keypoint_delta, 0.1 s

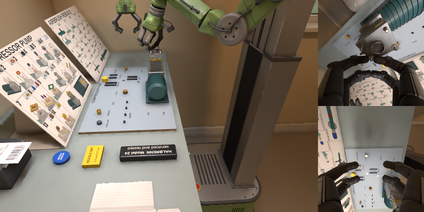R -158 269 1093, 0 100 0, 100 0 6, 52, tips 18 -34 134, 18 34 134, -18 34 134, -18 -34 134. L -48 290 912, -25 95 18, -56 0 -83, 8, tips 18 12 131, 18 -12 131, -18 -6 131, -18 7 130. Base. Camera 1278, 0 55 84, 100 0 0

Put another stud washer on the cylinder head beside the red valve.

R500500500504500500495500500t500501500i500500500m500500500r500500500 L500503500504499506495499493t500498499i500503498m500502499r500498499 B500500500
